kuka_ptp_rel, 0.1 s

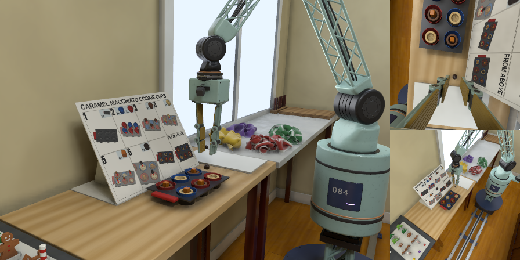R joints 42 27 118 0 35 -40, 505 -425 84, 0 0 -100, -3 -100 0, 34. Torso joints 13. Base. Camera 1518 131 397, -84 -50 -21, -52 85 2

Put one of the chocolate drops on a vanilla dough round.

PTP_REL {A1 0.01, A2 0.39, A3 0.17, A4 0.00, A5 -0.55, A6 -0.01}
